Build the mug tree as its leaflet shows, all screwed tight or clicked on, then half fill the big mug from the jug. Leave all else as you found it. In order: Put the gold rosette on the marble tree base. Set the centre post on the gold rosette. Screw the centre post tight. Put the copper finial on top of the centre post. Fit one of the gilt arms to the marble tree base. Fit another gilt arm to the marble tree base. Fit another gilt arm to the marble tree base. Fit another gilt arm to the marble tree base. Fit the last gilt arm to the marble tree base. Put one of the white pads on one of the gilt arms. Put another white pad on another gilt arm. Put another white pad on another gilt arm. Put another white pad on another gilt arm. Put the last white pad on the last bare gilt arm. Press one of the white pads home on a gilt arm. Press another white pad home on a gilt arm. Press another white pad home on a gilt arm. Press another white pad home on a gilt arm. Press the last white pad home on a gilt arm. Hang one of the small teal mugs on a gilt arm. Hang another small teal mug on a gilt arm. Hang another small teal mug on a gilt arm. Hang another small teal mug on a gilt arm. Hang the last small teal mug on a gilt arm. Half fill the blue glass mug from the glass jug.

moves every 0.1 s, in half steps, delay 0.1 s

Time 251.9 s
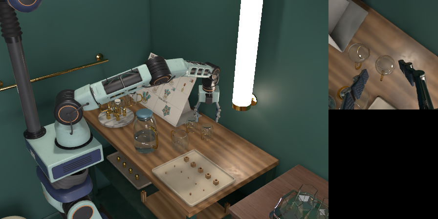C530 R551740647500599514600501497086e492644578

hold
R500502500
R500500500
hold
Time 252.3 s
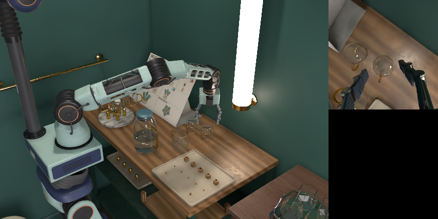C530 R552743646501599514600500497086e492645578

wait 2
R500510500
R499522502
R500536503
R500544503e506530502
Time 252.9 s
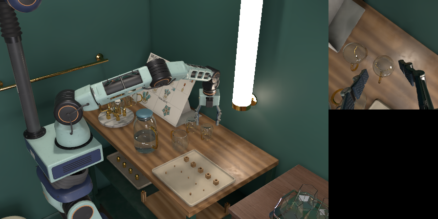C530 R552745646500599514600500497086e493646578

R502544501e507534500
R500536500e504524501
R500524500
R500514500
